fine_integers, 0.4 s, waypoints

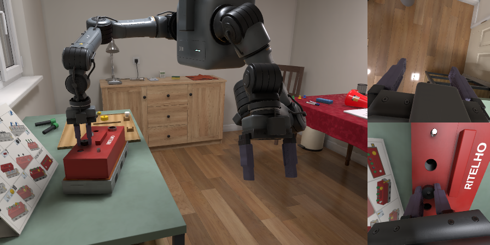R 514 -7 142, 0 0 -100, -98 19 0, 25. L 221 595 227, 16 41 -90, 98 -19 9, 94. Base. Camera 634 980 511, -45 -84 -31, -88 47 1
51398,-673,14171,-20008,24169,-2,2545,22067,59539,22726,-21908,-18425,-5903,9400,0,0,0

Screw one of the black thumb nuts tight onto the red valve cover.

51384,-664,14243,-8415,30235,-30,2345,22079,59521,22789,-21905,-18426,-5903,9400,9,15,1
